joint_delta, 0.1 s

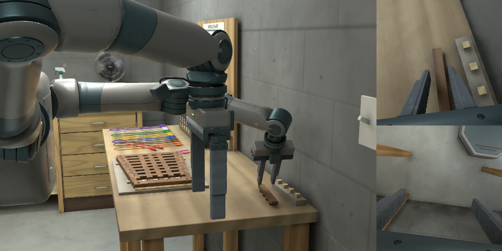R joints -11 120 18 123 -62 78 -142, 429 -424 263, 0 0 -100, 0 100 0, 128. L joints 90 10 -108 46 -104 92 121, 807 247 57, 6 50 -87, 99 -12 0, 35. Torso joints 710. Base. Camera 235 -1193 550, 20 96 -19, 98 -21 -1

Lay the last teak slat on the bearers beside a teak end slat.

L495499499497498496501500 B500500500
